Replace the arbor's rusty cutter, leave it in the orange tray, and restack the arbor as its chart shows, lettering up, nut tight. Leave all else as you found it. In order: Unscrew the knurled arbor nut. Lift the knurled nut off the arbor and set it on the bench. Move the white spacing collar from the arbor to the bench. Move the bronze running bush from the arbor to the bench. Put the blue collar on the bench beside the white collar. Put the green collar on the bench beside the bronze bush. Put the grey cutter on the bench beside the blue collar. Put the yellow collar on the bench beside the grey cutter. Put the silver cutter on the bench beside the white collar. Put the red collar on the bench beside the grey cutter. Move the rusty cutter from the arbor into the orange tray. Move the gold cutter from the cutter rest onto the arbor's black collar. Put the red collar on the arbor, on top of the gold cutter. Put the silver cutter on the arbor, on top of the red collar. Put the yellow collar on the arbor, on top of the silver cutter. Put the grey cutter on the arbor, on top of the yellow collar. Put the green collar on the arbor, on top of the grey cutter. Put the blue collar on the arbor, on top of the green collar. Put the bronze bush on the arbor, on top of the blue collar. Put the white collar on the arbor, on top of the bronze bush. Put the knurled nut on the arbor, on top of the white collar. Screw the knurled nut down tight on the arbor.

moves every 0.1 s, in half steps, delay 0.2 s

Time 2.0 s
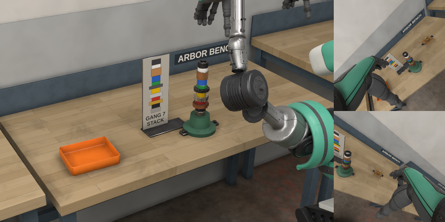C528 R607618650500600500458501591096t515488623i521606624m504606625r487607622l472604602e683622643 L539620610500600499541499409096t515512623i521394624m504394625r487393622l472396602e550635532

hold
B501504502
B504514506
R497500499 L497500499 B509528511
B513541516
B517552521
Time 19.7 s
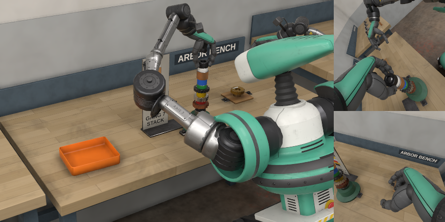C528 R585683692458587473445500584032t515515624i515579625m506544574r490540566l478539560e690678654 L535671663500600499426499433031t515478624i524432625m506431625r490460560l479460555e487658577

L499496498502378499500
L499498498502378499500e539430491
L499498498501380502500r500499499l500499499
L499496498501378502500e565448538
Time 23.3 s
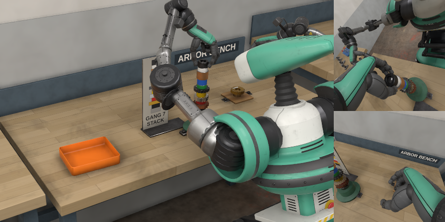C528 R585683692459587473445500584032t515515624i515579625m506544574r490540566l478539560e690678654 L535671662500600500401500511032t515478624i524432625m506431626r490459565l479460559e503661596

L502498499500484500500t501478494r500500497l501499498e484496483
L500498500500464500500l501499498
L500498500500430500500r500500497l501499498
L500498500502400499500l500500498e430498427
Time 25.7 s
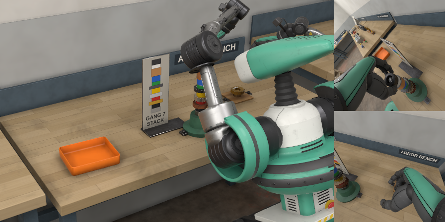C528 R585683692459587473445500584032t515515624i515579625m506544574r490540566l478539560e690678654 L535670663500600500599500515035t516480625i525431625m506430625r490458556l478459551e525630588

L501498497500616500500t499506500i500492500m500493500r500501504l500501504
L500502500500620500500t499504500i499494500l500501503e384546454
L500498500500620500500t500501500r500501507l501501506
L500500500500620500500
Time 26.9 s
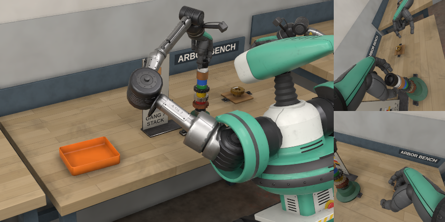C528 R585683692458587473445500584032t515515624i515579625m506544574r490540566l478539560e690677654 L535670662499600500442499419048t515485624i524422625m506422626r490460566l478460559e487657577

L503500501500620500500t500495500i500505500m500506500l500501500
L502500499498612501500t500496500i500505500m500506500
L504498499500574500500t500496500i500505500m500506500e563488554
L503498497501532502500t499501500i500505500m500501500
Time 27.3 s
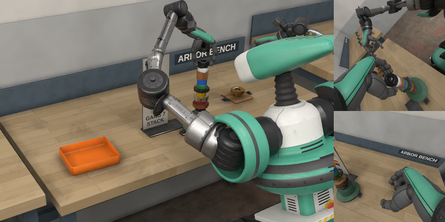C528 R585683692459587473445501584032t515515624i515579625m506544574r490540566l478539560e690678654 L535671662501600500401501488036t515479625i524428625m506429626r490460566l478461559e499661593

Li500506500
L499500498499500503500t499495499i500502500m500503499
Lt501486497i499504498m500508497r500499498l501499499
Lt502481496i499506498m500510497r500500497l501499497
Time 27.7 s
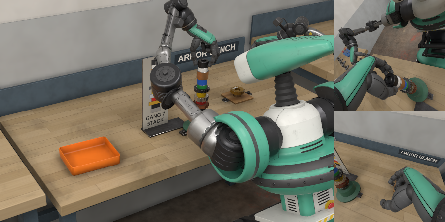C528 R585683692459587473445500584032t515515624i515579625m506544574r490540566l478539560e690678654 L535670662501600501401500511035t515481625i524433626m506430626r490460566l478461559e503660596

L500500500500492500500i499507498
L500498500500476500500r500500497
L500498500500448500500m499509497r500500497l500500498
L498498501500414500500m499510497l500500498e435498436
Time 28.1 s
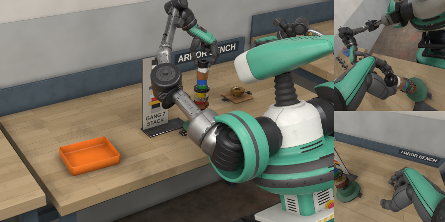C528 R585683692459587473445500584032t515515624i515579625m506544574r490540566l478539560e690678654 L535671662500600500400500507031t516479624i524433625m507432625r490460563l479460557e501660595

L498498501502390499500t502482496i498507498r500500497l500499498
L497498499502382499500t501481496i498508498l501499498
L497498499502380499500t501479495i498510498m500512496r500499497l500499498
L497498499502380499500t502478494i499511497m500513495l500499498e482452434
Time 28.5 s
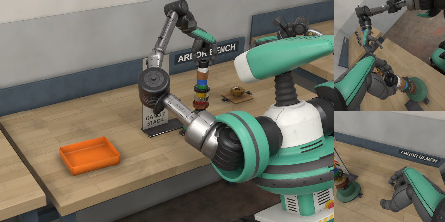C528 R585683692458587473445500584032t515515624i515579625m506544574r490540566l478539560e690678654 L535671662499600500414499449031t516478624i524432625m506432626r490460560l479460554e489659581

L499498498502380499500l500500498
L499498498502380499500r499499498l500499498
L499498498500378500500e539430491
L499498498500378500500
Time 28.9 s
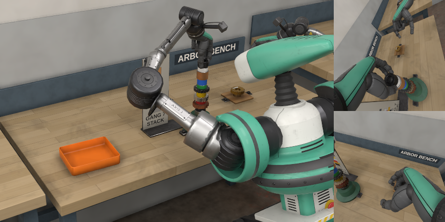C528 R585683692458587473445500584032t515515624i515579625m506544574r490540566l478539560e690678654 L535671663500600500479500402031t516477624i524432625m506431626r490459558l479459552e488649571

L499496498500378500500r500498499e565448538
L499496498500380500500
L499498498498378501500
L499496496499378503500e599462557
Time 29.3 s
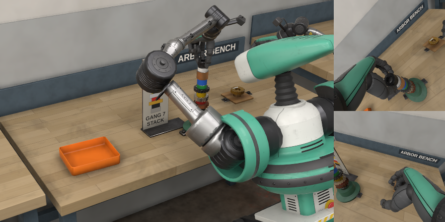C528 R585683692459587473445500584032t515515624i515579625m506544574r490540566l478539560e690678654 L535670663501600500558499419031t516477624i524432625m506431626r490458556l478458551e500638576

L500496496499378503500e603474558
L500498496498380501500e613478551
L501496497500404500500t500489498i499506499m500507498e602480534
L501494497501448502500t499500500i499500500m500500501
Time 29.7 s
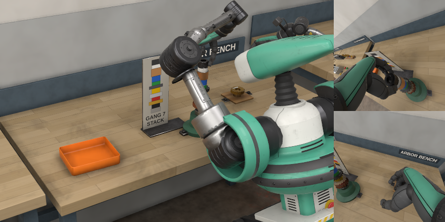C528 R585683692459587473445500584032t515515624i515579625m506544574r490540566l478539560e690678654 L535670663500600500599500489031t517477624i524432625m506432625r490457556l478458551e520633588

L501496497501494502500t500501500i500499500m500499500
L499498498500524500500t500502500i500499500m500499500e489490483
L499498498500554500500t500502500i500498500m500498499
L501500497500586500500t500502500i500497500m500497500
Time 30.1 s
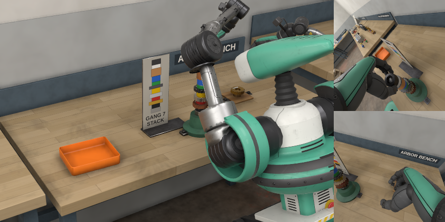C528 R585683692459587473445500584032t515515624i515579625m506544574r490540566l478539560e690678654 L535670662499600500598501518034t517479625i524431626m506430626r490457556l478458551e526630589

L502498499500610500500t499507499i500491499m500491499r500502504l500501503e402508445
L502500499500620500500t499504500m500493500e384536452
L500500500500620500500t498503500r500502507l501502506e382562463
L500500500500620500500i499499500m500499500r500500504l500501503
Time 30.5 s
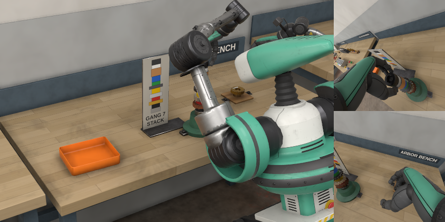C528 R585683692458587473445500584032t515515624i515579625m506544574r490540566l478539560e690678654 L535670662500600500591500459044t517484624i524425625m506425626r490458557l478459552e510632579

L500500500500620500500r500500504l500500503
L499498498500620500500r500500502l500500502
L499498498500618500500r500500502
L500500500499618498500r500500502
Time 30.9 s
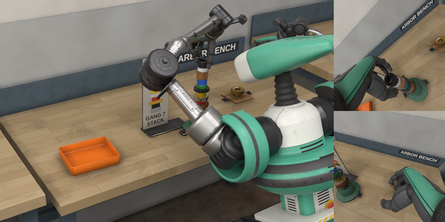C528 R585683692458587473445500584032t515515624i515579625m506544574r490540566l478539560e690678654 L535670663499600500530500405049t515485625i524422625m506422625r490459563l478460557e491645572

L501502502499620498500l500500501
L501502502499620498500r500501501e498554544
L500502500498620501500t500495500i500505501m500505500r500501501l501501502
L500500500498620501500l501501501
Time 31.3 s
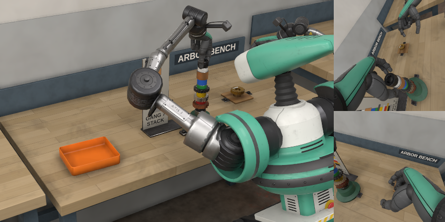C528 R585683692459587473445500584032t515515624i515579625m506544574r490540566l478539560e690678654 L535670662500600500451500413048t515485625i523422625m506422625r490459565l478460558e487658577

L502500499500620500500t500495500i500505500m500505500e559514582
L502500499500620500500t500495500i500506500m500505500
L502500499500596500500t500495500i500507500m500505500
L504500499498552501500t500495500m500505500
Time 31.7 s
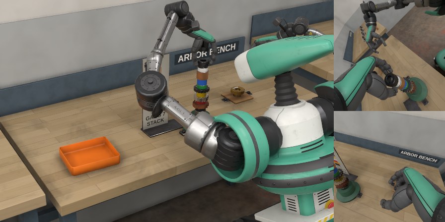C528 R585683692459587473445500584032t515515624i515579625m506544574r490540566l478539560e690678654 L535670662500600500403500477039t515480625i523427626m506427625r490460566l479461559e497662592

L501500497499516503500t499500500i500502500m500506500
Lt499494499i500503499m500502499
Lt500485497i499507498m500505498r500500498l500500498
L500500500500498500500t501477494i499510497m500508496r500500497
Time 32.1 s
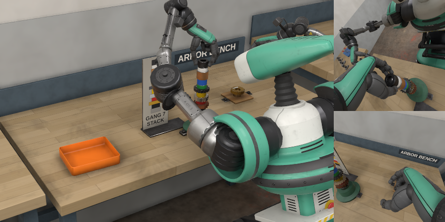C528 R585683692459587473445500584032t515515624i515579625m506544574r490540566l478539560e690678654 L535670662501600500401500511034t515480625i524432626m506432626r490460566l479461559e503661597

L500500500500484500500t501482496i499508498m500506498l501500497e485498489
L500498500500464500500r500500497
L500498500500430500500m499507498r500500497l501499497
L500498500500402500500e430502427
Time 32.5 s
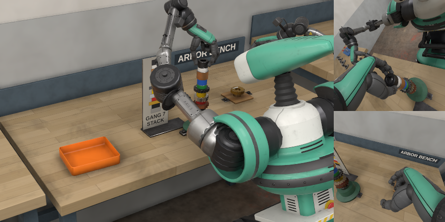C528 R585683692459587473445500584032t515515624i515579625m506544574r490540566l478539560e690678654 L535670662500600500400500504031t515478625i524433626m507431625r490460563l479461557e500661595

L500498500502384499500t502482496i499508498r500500497l500500498
L500498500502380499500t502481495i499510497m500509497r500500497l500500498e447476418
L499498498502380499500t503478494i498511497m500510496l500500498
L499498498502380499500r500499498l500499498e490446444
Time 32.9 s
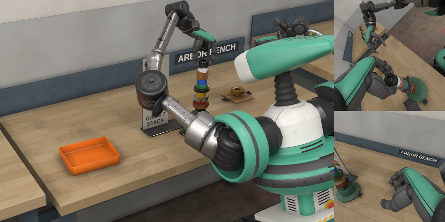C528 R585683692458587473445500584032t515515624i515579625m506544574r490540566l478539560e690678654 L535670662500600500420499440031t515478625i524432626m506431625r490460560l479460554e488660580

L499498498502380499500
L499496498500380500500r500499498l500499499
L499496498500380500500e546430503
L499496498500378500500
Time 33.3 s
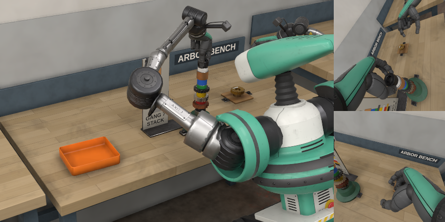C528 R585683692458587473445500584032t515515624i515579625m506544574r490540566l478539560e690678654 L535670663500600500489500401031t515477624i524432626m506431625r491459558l479459552e489649572

L499496498500378500500m500511496r499499499l500499499
L499496498498378501500e589446548
L499496496499378503500
L499496496499378503500i498512496r500498500
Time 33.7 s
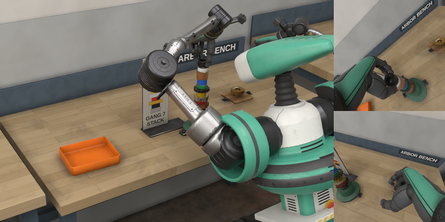C528 R585683692459587473445500584032t515515624i515579625m506544574r490540566l478539560e690678654 L535670663501600500566499425031t515477624i524432626m506431625r490459556l478459551e502637578

L499498498498380501500e602484560
L499498498498388501500t501484496i499510497m500508497r500499500e618472541
L500494496501426502500t500494499i500503500m500502500r500501500e591474517
Lt501500500i500499500m500499500
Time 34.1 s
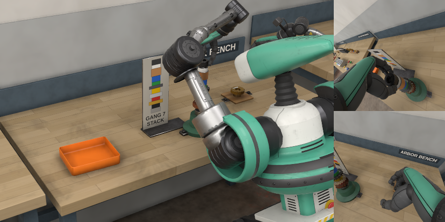C528 R585683692459587473445500584032t515515624i515579625m506544574r490540566l478539560e690678654 L535670663501600499600499498031t516477624i524432625m506431625r490457556l478458551e523632589

L499496498500510500500t500501500i499498500m500499500e490500496
L499496498500536500500t500502500i499498500m500498500e464498484
L501498497500572500500t500502500i500498500m500497500
L501502497500600500500t500505500i500493500m500494500r500501501l500501501
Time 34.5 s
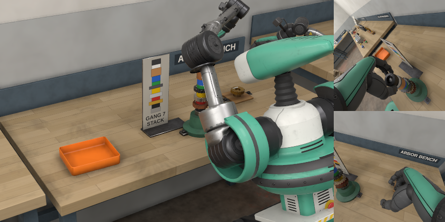C528 R585683692458587473445500584032t515515624i515579625m506544574r490540566l478539560e690678654 L535669663500600500599500515035t517480625i524430625m507430625r490458556l478458551e525630588

L500500500500616500500t499506500i500492500m500494500r500501504e397518442
L500500500500620500500t499504500i500494500m500495500l501502505
L500498500500620500500r500501507l501501504e393562459
L502498499500620500500t499500500l501502504
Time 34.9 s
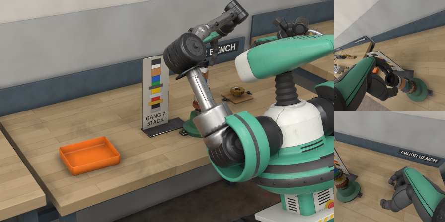C528 R585683692458587473445500584032t515515624i515579625m506544574r490540566l478539560e690678654 L535670662500600500586500449047t516484625i524423626m507424625r490459558l478459552e506633578

L500500500500620500500r500500504l501502503
L500500500500620500500r500500502l500501503e437566478
L500498500499620498500r500500502
L500498500499620498500
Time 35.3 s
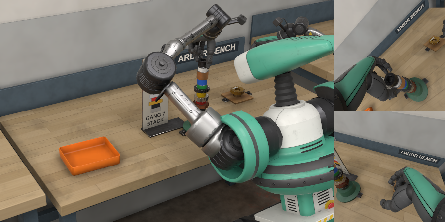C528 R585683692458587473445500584032t515515624i515579625m506544574r490540566l478539560e690678654 L535670662499600499520500402049t515485625i524422626m507422625r490460564l479462557e490647572

L500502500499620498500l500499501e489558532
L501502502499620498500t500497500i500503500m500503500
L501500502499620498500t500495500i500506500m500505500l500500501
L502500499500620500500t500495500
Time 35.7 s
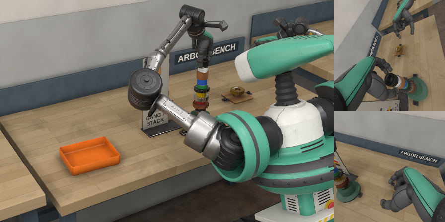C528 R585683692459587473445500584032t515515624i515579625m506544574r490540566l478539560e690678654 L535670662499600500442499419049t515485625i524422626m507422625r490460566l479461559e487658578

L502502499500620500500t500495500i500506500m500505500e569504580
L504502499500612500500t500495500i500506500m500505500
L504500499498574501500i500506500m500505500
L502502499499532503500t500501500i500506500m500505500
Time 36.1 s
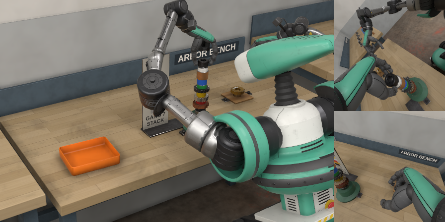C528 R585683692459587473445500584032t515515624i515579625m506544574r490540566l478539560e690677654 L535670662501600500401501488037t515480625i524428626m507428625r490460566l478461559e499660593

L500500500i500506500m500505500
Lt499493499i499503499m500502499
Lt500483497i499506498m499505498r500500498l501499498
L497500499500492500500t501475494i498509497m499508497r500500497
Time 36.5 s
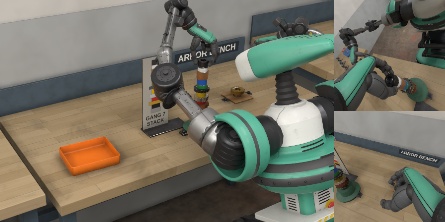C528 R585683692459587473445500584032t515515624i515579625m506544574r490540566l478539560e690677654 L536670662500600500401500511034t516481625i524433626m507432626r490460566l478461559e504660597

L500498500500476500500t501475494i499510497m499509497l501499497
L500498500500448500500i499512496m500510496r500500497
L500498500500414500500m500511496r500500497l500500498e433502436
L498498501502390499500i498512497r500500497l500500498
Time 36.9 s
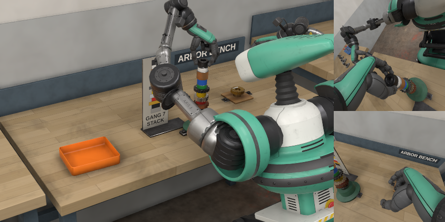C528 R585683692459587473445500584032t515515624i515579625m506544574r490540566l478539560e690677654 L535670662500600500400500500031t515478625i524433626m506432625r490460563l479460557e499661593

L498496501502382499500r500500497l500500498
L497496499501380497500e460468421
L497498499501380497500r500499497l500499498
L497498499502378499500
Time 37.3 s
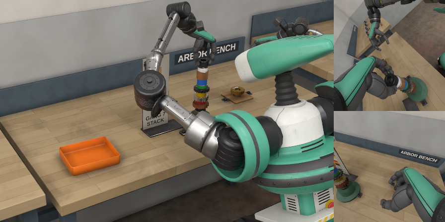C528 R585683692458587473445500584032t515515624i515579625m506544574r490540566l478539560e690678654 L535670662499600499426499433031t515478625i524433626m506432625r490460560l479460554e488658578

L499496498500378500500
L499496498500380500500t504477494i498513496r499499498l500499498e537430491
L499498498500380500500
L499496496501378502500
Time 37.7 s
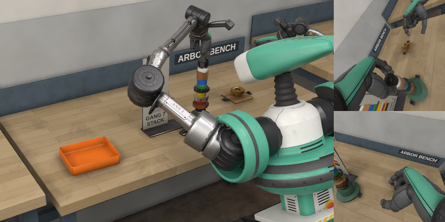C528 R585683692458587473445500584032t515515624i515579625m506544574r490540566l478539560e690678654 L535670663501600499500499400031t514477625i524433626m506431625r490459558l479459553e490647572

L499498496501378502500t504478494r500498499e582442543
L499496496499378503500
L499496496498378501500e599466557
L500496496498378501500
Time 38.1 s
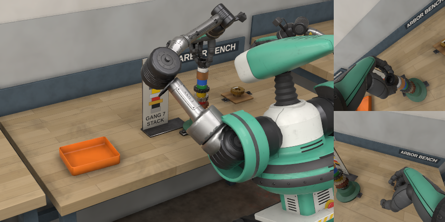C528 R585683692459587473445500584032t515515624i515579625m506544574r490540566l478539560e690678654 L535670663501600500573500432031t516477625i525433626m506431625r490458556l478458551e505635579

L500498496498380501500e612480554
L501496497499404503500t500488497i499507498m500506498e606476533
L503494497501448502500t499500500i500499500m500499500
L501496497500492500500t500501500i500499500m500499500
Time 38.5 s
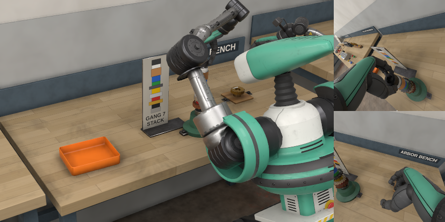C528 R585683692459587473445500584032t515515624i515579625m506544574r490540566l478539560e690678654 L535670663501600500600499508031t517478625i525433626m506432625r490457556l478458551e525631589

L499498498500522500500t500502500i500499500m500499500
L499498498500554500500t500502500i500499500m500498500
L501498497500588500500t500502500i500497500m500497500
L501498497500612500500t499507500i499490500m500492500r500502504l500502502e398512446
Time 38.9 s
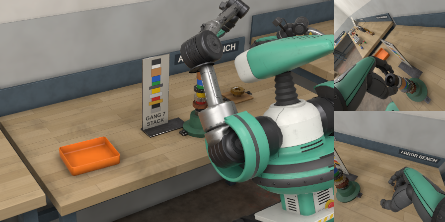C528 R585683692459587473445500584032t515515624i515579625m506544574r490540566l478539560e690678654 L535669662500600500599500512035t517480625i525430626m506430626r490457556l478458551e524630587

L502498499500618500500t499505500i499492500r500501504l501503503
L500500500500620500500r500502507l500502505e388556459
L500500500500620500500t499500500
L499500498500620500500r500500504l500500502
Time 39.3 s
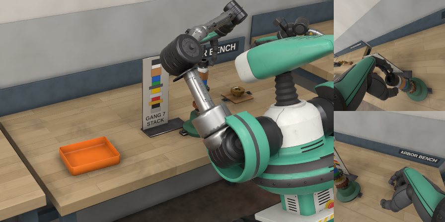C528 R585683692459587473445500584032t515515624i515579625m506544574r490540566l478539560e690678654 L535669662500600499581500441048t516485625i524422626m506422626r490458559l478461553e504634577

L500498500500618500500r500500502l501500502
L500500500500620500500r500500502
L500500500499620498500e460568503
L498502501499620498500r500500502l500500502
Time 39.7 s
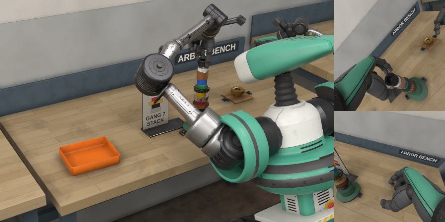C528 R585683692458587473445500584032t515515624i515579625m506544574r490540566l478539560e690678654 L535669662499600499511499401049t515485625i524421626m506421626r490459564l479461557e489648572

L501500502499620498500r500501501
L503502501499620498500t500494500i500506500m500506500l500500502e518544562
L503500501500620500500
L500500500500620500500i500507499
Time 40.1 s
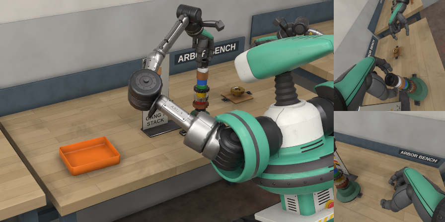C528 R585683692459587473445500584032t515515624i515579625m506544574r490540566l478539560e690678654 L535669662499600500434499425049t515485625i524421626m506421626r490460566l479461559e488659580

L502500499500620500500t500494499i500508499m500506499e581496588
Re504494499 L504500499498596501500m500506500
L504500499499552503500t499500500
L501496497501516502500t499500500i499500500m500499500
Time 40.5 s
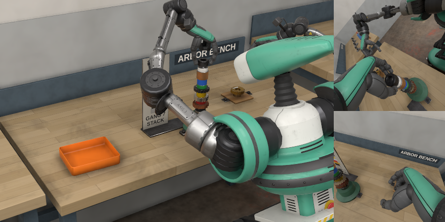C528 R585683692459587473445500584032t515515624i515579625m506544574r490540566l478539560e690679654 L535669662501600500400501497034t516479625i524431625m506429625r490460566l479461560e501660595

Lt499490498i499503500m500502499r500500499l500500499
Lt501481495i499507498m500505497r500500497l501500497
L501500502498496501500t502476493i499510497m500510496
L502500499500484500500t501478494r500500497
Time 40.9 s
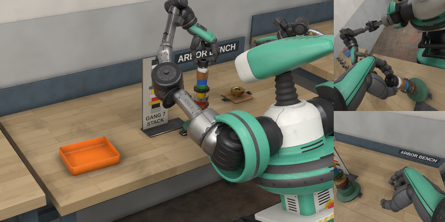C528 R585683692459587473445500584032t515515624i515579625m506544574r490540566l478539560e690678654 L535669662500600500401500511033t516479625i524432625m506430625r490460565l479461559e503659596

L502498499500466500500i498511497m499510497r500500497l501500497
L502498499500432500500
L501498502500400500500t503478495r500500497
L500498500502382499500t503478494r500500497l500500498
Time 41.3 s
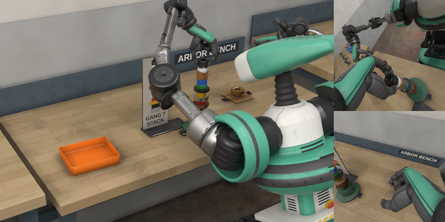C528 R585683692459587473445500584032t515515624i515579625m506544574r490540566l478539560e690678654 L535669662500600500400500495031t515478624i524433625m506431625r490460562l479461556e498660592

L500496500502380499500e449478417
L500498500502380499500
L498498501501380497500r500499498l500499498e492444443
L497496499501380497500
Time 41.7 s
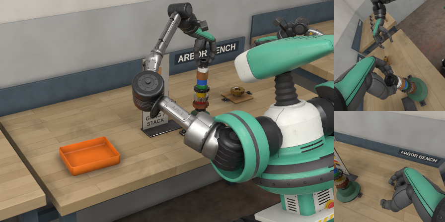C528 R585683692458587473445500584032t515515624i515579625m506544574r490540566l478539560e690678654 L535669662499600500434499425031t516477624i524432625m506431625r491461559l479461553e487657576

L497496499499380498500
L499498498500380500500t502479495m500511496r499499499l500499499
L499498498500378500500e562432520
L499498498500378500500
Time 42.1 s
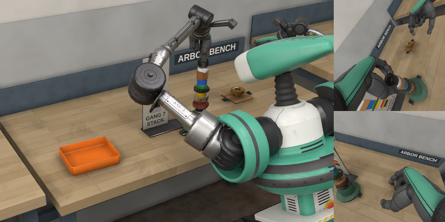C528 R585683692458587473445500584032t515515624i515579625m506544574r490540566l478539560e690678654 L535669663501600499510499400031t516477624i524432625m506431625r491460557l479460552e492645572

L499496498500378500500r500498499l500499500e588446547
L499498496500380500500
L499498496500380500500e597474560
L499498496498380501500e602486560
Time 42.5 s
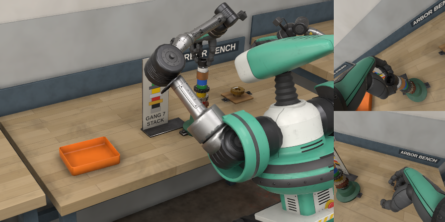C528 R585683692459587473445500584032t515515624i515579625m506544574r490540566l478539560e690678654 L535669663501600500580500440031t517477624i524432625m506431625r490458556l478459551e507634580

L500498496498386501500t500484496i499509498m500508498e617478544
L500496496500426500500t500494499i500503499m500503499e588480521
Lt500501500i500499500m500499500
L500498496500510500500i500499500m500499500e490500496
